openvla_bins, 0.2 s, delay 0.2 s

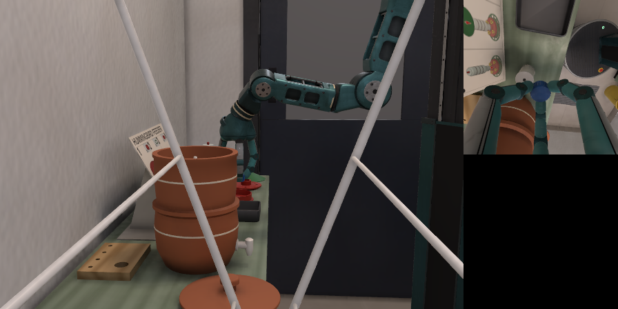R 17 52 1241, 1 99 17, 90 6 -44, 27, tips 0 -22 152, 19 11 152, -19 11 152. Base. Camera 418, -1 -99 -17

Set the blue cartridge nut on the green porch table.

131 161 140 129 126 128 21 128 128 128 128 129 128 127 128 128 128 128 128
